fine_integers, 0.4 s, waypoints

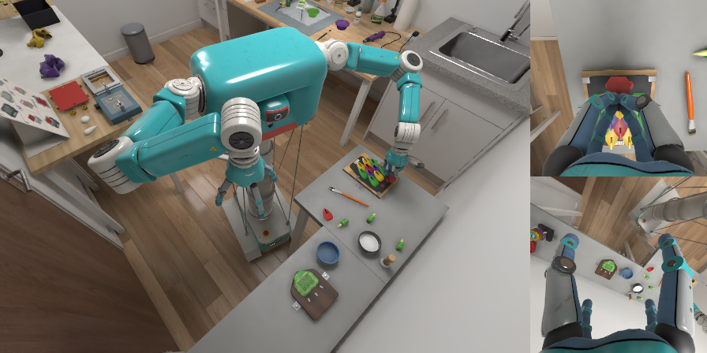R 410 -233 438, 0 0 -100, 0 100 0, 126, tips 0 -73 123, 72 0 123, 0 72 123, -72 0 123. L 411 406 82, 18 2 -98, 84 -53 14, 2, tips 0 6 123, 6 0 124, 0 -9 123, -9 0 124. Base. Camera 703 -340 965, -49 26 -83, 46 89 1
41012,-23250,43841,11,-31396,-1,12610,0,-7256,12322,7239,0,12327,0,7238,12328,-7239,0,12328,41064,40558,8222,26735,14862,2511,199,0,636,12287,629,0,12362,0,-903,12335,-883,0,12377,0,0,0

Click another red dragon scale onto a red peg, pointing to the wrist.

41055,-23256,43820,10,-31408,2,12610,0,-7253,12323,7235,0,12329,0,7235,12329,-7235,0,12329,39288,41854,6329,26545,15137,2338,0,0,-29,11925,-662,0,11636,0,233,11738,514,0,11579,2,0,-1
